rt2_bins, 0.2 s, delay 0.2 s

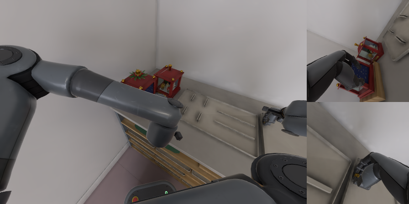R 324 -705 21, -10 -9 -99, 64 -77 0, 12, tips 17 34 122, 25 61 124, 6 63 124, -13 42 57. L 456 -86 145, 61 21 -76, -74 48 -46, 17, tips 17 -23 124, 25 -69 125, 6 -44 75, -13 -40 67. Base. Camera 129 -14 521, 68 -13 -72, -18 -98 0

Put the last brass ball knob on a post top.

0 128 128 133 128 128 129 255 128 128 128 128 128 128 128 128 128 128 128 128 128 128 128 128 128 128 211 128 128 128 128 128 128 128 128 128 128 128 128 128 128 128
